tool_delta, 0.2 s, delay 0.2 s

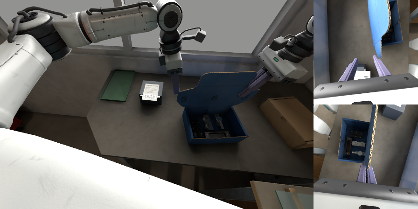R 351 353 328, -21 98 3, -3 -4 100, 3. L 81 351 371, 21 98 5, 3 4 -100, 60. Base. Head 17 53. Camera 1272, 0 80 60, 100 0 0

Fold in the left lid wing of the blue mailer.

R500497500500500500498 L523542503 B500500500
